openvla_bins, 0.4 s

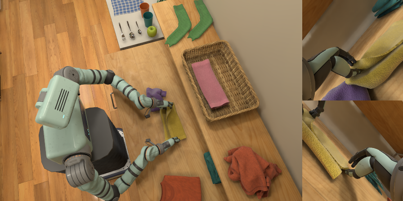R 144 247 1300, 53 10 84, 74 -54 -40, 17, tips 13 24 104, 19 56 105, 4 52 105. L 106 47 1370, 39 30 87, -91 27 31, 20, tips 13 -24 105, 18 -56 106, 3 -56 105. Base. Camera 2130, -4 -38 -93

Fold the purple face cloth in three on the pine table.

126 129 127 127 125 129 78 128 130 128 128 127 128 128 130 128 127 128 127 127 126 129 79 128 128 128 128 128 127 128 129 128 128 128 128
